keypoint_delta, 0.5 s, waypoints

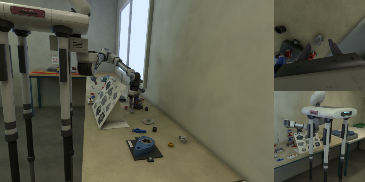R -3 387 1211, 0 100 0, -43 0 -90, 60. Base. Camera 456, 2 22 98, 100 -7 0

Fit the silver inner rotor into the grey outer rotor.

R499518501492499481510500518 B500500500
